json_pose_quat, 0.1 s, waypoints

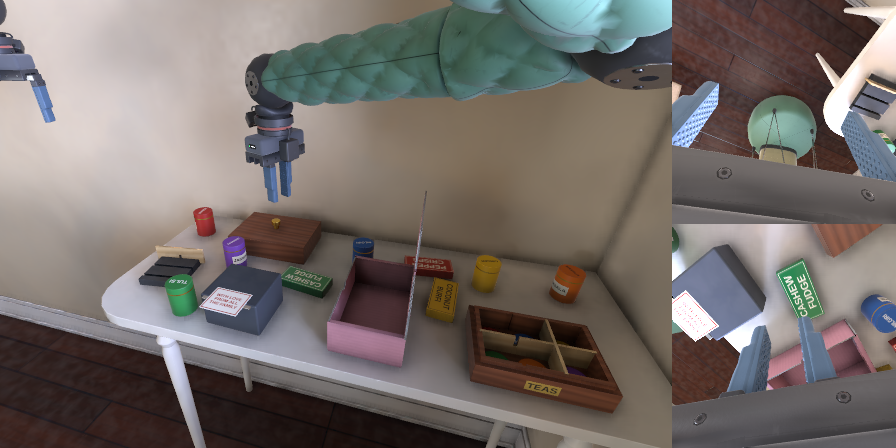R 613 -416 233, 0 0 -100, 79 -61 0, 26. L 750 157 351, 0 0 -100, 0 -100 0, 110. Base. Camera -23 -516 505, 88 -2 -47, -1 -100 1
{"right": {"position": [0.613, -0.416, 0.233], "rotation": [0.001, 0.897, 0.442, 0.000], "gripper": 0.026}, "left": {"position": [0.750, 0.157, 0.351], "rotation": [0.001, -1.000, 0.000, 0.001], "gripper": 0.110}, "base": [0.000, 0.000, 0.000]}

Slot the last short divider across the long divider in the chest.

{"right": {"position": [0.644, -0.324, 0.189], "rotation": [0.001, 0.845, 0.535, 0.000]}, "left": {"position": [0.750, 0.156, 0.351], "rotation": [0.001, -1.000, 0.000, 0.000]}}
